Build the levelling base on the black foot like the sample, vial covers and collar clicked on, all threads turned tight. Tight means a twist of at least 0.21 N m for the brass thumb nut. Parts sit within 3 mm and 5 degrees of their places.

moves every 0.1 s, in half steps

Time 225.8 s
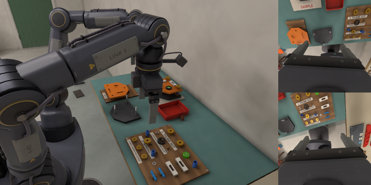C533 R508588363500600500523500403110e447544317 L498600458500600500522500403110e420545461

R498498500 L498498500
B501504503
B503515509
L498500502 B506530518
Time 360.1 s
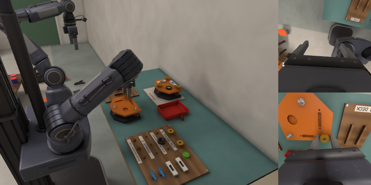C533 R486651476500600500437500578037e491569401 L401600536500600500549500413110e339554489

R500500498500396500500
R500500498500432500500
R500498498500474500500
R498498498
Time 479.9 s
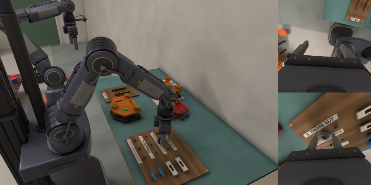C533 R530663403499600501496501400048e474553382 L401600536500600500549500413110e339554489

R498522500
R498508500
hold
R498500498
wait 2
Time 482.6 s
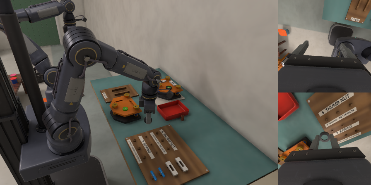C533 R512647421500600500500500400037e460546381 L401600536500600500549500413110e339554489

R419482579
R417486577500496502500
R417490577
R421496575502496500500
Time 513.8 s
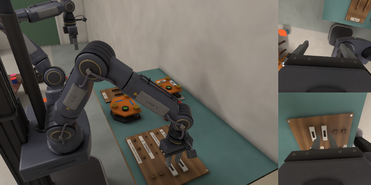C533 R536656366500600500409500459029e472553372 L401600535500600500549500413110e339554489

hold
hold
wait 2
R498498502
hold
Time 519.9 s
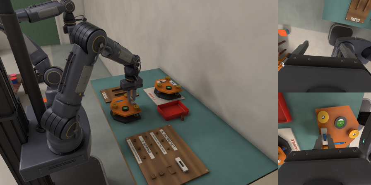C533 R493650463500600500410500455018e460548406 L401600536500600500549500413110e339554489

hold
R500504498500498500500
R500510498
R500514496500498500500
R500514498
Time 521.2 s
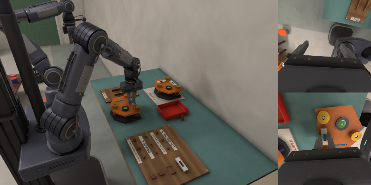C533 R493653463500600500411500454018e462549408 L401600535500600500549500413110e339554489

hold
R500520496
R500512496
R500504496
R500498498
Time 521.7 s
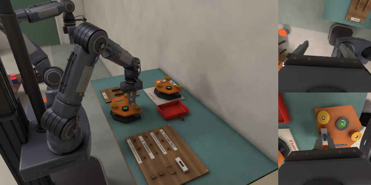C533 R493653463500600500411500454018e461549408 L401600536500600500549500413110e339554489

R500496498
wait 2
R500498498
R500500498500500500510
R500500498500500500508
hold
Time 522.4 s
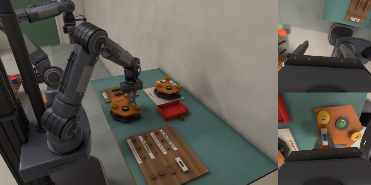C533 R493653463500600500411500454022e461548408 L401600536500600500549500413110e339554489

hold
hold
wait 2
R498486498
R500472496
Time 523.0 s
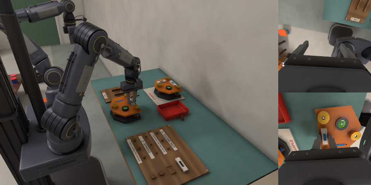C533 R493652463500600500411500454026e461548407 L401600536500600500549500413110e339554489

R506454486
R515448471500500500503
R532466441
R547492416500502500500
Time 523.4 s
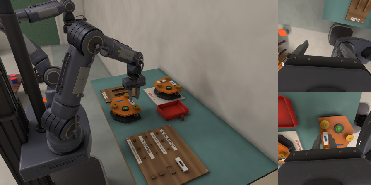C533 R498644455500600500411500454026e459546400 L401600536500600500549500413110e339554489

R556506402
R558506400500502500500
R556506402
R558508400500502500500
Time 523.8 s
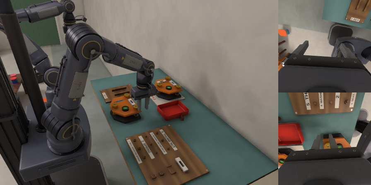C533 R510645435500600500410500456029e461546390 L401600536500600500549500413110e339554489

R556510402
R556510402498502500500
R556512402498502500500
R558512400
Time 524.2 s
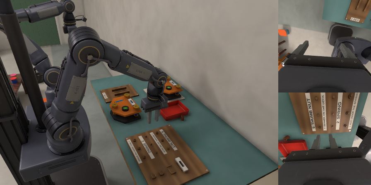C533 R521648415499600500410499457029e463547384 L401600536500600500549500413110e339554489

R558512400500502498500
R556512402
R556512402500502500500
R556512402500502500500
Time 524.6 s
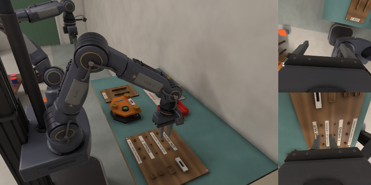C533 R533650395499600500409499458029e468550380 L401600535500600500549500413110e339554489

R555512404500504500500
R555512404
R551510412
R545510420
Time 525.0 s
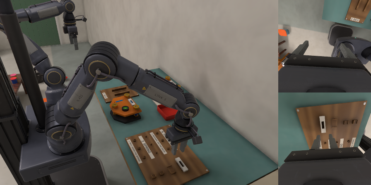C533 R544653376499600500409499459029e475555376 L401600535500600500549500413110e339554489

R528514449
R513518474
R504514492
hold
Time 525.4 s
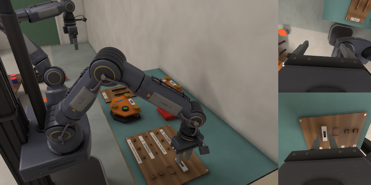C533 R547656370499600500409499459029e480558375 L401600535500600500549500413110e339554489

hold
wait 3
R496498502
hold
hold
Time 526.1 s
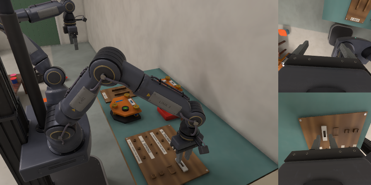C533 R547656371500600500409500459029e479558375 L401600535500600500549500413110e339554489

hold
R498506500
R498516500
R498528500500502500500
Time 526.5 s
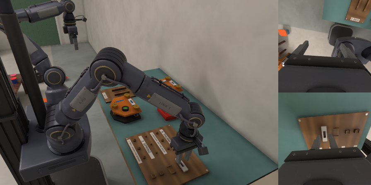C533 R547658371500600500409500459029e480558375 L401600535500600500549500413110e339554489

R498532500
R500526500
R500516500
R498508500
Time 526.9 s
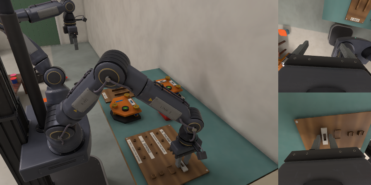C533 R547663371499600500408499460029e482560375 L401600535500600500549500413110e339554489

hold
hold
hold
R498498500500500500480
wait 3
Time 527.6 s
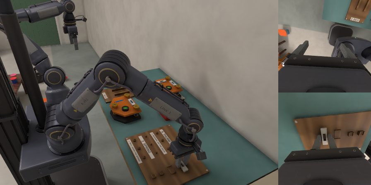C533 R547664371499600500408499460019e483560375 L401600535500600500549500413110e339554489

hold
hold
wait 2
R500486500
R498472500
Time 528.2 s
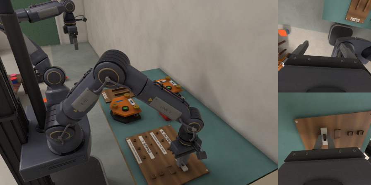C533 R547662371499600500408499460018e482560375 L401600535500600500549500413110e339554489

R494450506500496498500
R485438515500492498500
R469444539500480500500
R450462562500470502500
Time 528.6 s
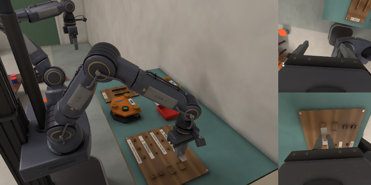C533 R543651376500600500413500451018e476555375 L401600535500600500549500413110e339554489

R439476578500462500500
R439484580500460500500
R437486582500460500500
R439488580500462502500
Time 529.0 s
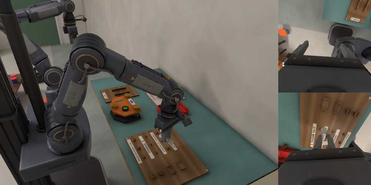C533 R530648393500600500429500429018e466549376 L401600535500600500549500413110e339554489

R437488580500460502500
R439488580500460500500
R439488580502462500500
R437488580502462500500
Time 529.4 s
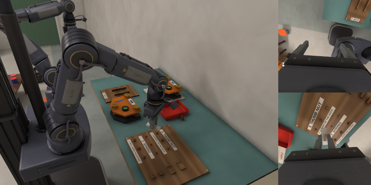C533 R518646409500600500452500412018e460546376 L401600536500600500549500413110e339554489

R437488580500460502500
R439488580500460500500
R439490580500460500500
R437492580502460500500
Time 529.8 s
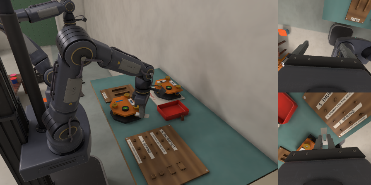C533 R506644426501600500478500402018e458545378 L401600536500600500549500413110e339554489

R437494580500460502500
R439494580500462502500
R439496578500462500500
R439498580502462500500
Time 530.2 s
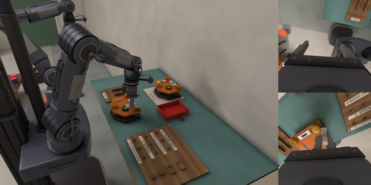C533 R493643442500600499506499400018e458545384 L401600536500600500549500413110e339554489

R439498578502462500500e515504535
R439498580502460500500e515506541
R439500580500460500500
R441502578500462500500
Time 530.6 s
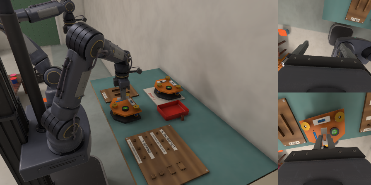C533 R481643459500600499533499406018e461546393 L401600536500600500549500413110e339554489

R454512558500472500500
R469526537502480502500
R485534517
R496532504
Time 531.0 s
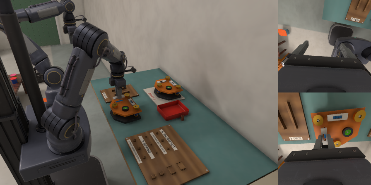C533 R475648467500600500545500411018e463548401 L401600536500600500549500413110e339554489

R500518498
hold
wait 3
R500500496
hold
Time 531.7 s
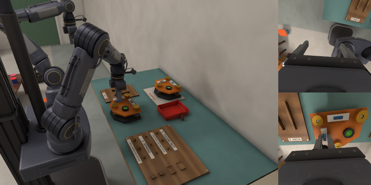C533 R475650466500600500544500410018e463548402 L401600536500600500549500413110e339554489

R500500496
hold
hold
R498504498500498498500
R498508498
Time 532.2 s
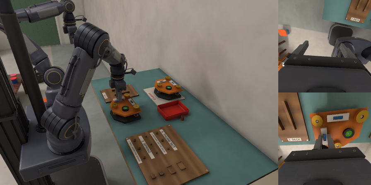C533 R475651466500600500545500411018e463548402 L401600536500600500549500413110e339554489

R500512498
R500512498
R500514498
R500514498
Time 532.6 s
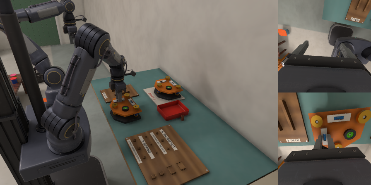C533 R475653466500600500545500411018e464549403 L401600536500600500549500413110e339554489

R500516498
R500522498
R500526498
R500530498
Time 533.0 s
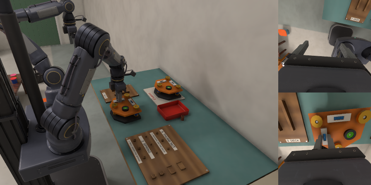C533 R475653466501600500545500411018e464549404 L401600535500600500549500413110e339554489

hold
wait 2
R500522498
R500514498
R500504498
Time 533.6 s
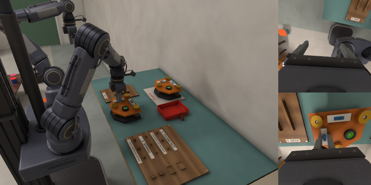C533 R475653466501600500545500411018e464549404 L401600535500600500549500413110e339554489

R500498498
R500496498
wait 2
R500498498
R500498498500500502510
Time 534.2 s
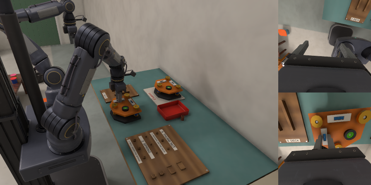C533 R475653466501600500545500411018e464549403 L401600536500600500549500413110e339554489

R500500498500500502508
hold
hold
hold
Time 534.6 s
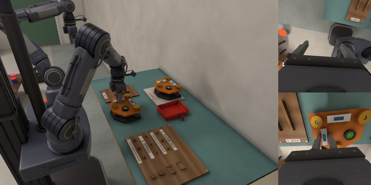C533 R476653466500600500545500411026e464549403 L401600536500600500549500413110e339554489

hold
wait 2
R498488498
R498476498
R496456498
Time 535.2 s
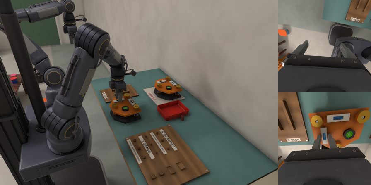C533 R475651466500600500545500411026e463548402 L401600536500600500549500413110e339554489

R492440496
R476428487
R459426479500500500540
R441430472500500500540
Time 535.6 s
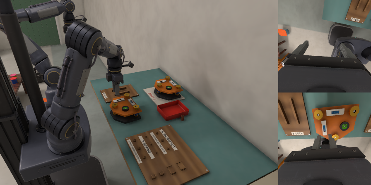C533 R471638464500600500545500411026e458545394 L401600536500600500549500413110e339554489

R433436470500500500540
R433446470498500500540
R443454472498500500540
R461466481500500500527
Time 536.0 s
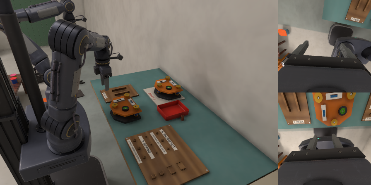C533 R458626458500600500545500411057e450542385 L401600536500600500549500413110e339554489

R476478487
R488490494
hold
hold
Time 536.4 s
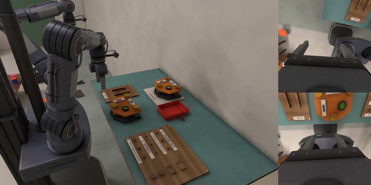C533 R455623457501600500545500411070e449542382 L401600536500600500549500413110e339554489

hold
hold
hold
hold
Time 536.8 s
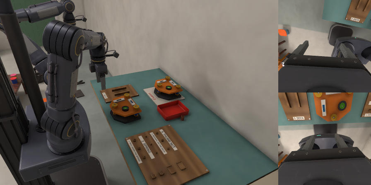C533 R455623457500600500545500411070e449542382 L401600536500600500549500413110e339554489

hold
hold
hold
hold
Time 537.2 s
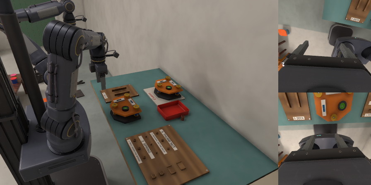C533 R455623457500600500545500411070e449542382 L401600536500600500549500413110e339554489

done
